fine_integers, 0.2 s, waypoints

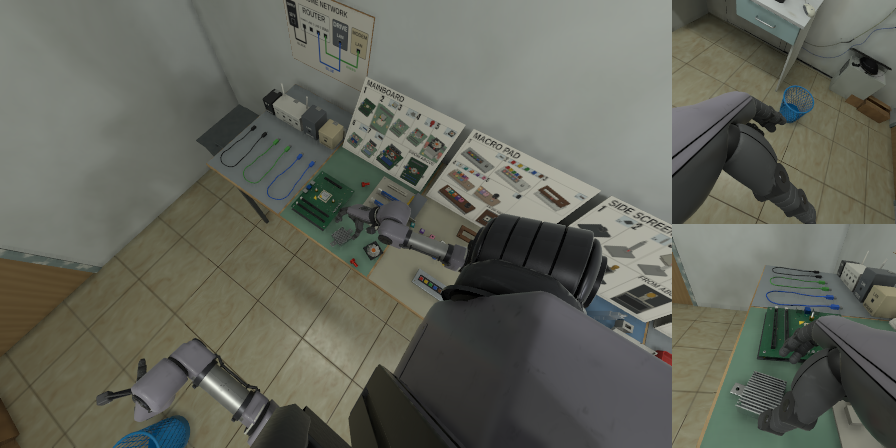R 333 -308 76, 13 44 -89, 96 -29 0, 74, tips 15 2 124, 25 91 126, 5 91 125, -11 40 66, -27 38 60. L 500 404 166, 75 17 -65, 52 -75 41, 96, tips 15 12 123, 26 -105 124, 5 -106 125, -16 -106 122, -40 -102 103. Base. Camera 193 -45 875, 21 -29 -93, -81 -59 0
33283,-30753,7586,-22462,-16733,-5486,7377,1520,220,12441,2452,9103,12558,500,9090,12543,-1128,3992,6624,-2702,3755,5998,50038,40374,16586,25206,10411,12474,9600,1503,1196,12309,2592,-10540,12445,500,-10617,12531,-1612,-10635,12168,-3972,-10201,10319,0,0,0

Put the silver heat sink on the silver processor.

33281,-30353,6995,-22405,-16702,-5494,7346,1529,211,12438,2449,9119,12593,500,9042,12543,-1130,3991,6654,-2704,3756,6022,50027,40433,16577,25209,10412,12473,9600,1500,1195,12310,2592,-10540,12445,500,-10616,12531,-1612,-10634,12168,-3972,-10201,10319,-8,25,-1
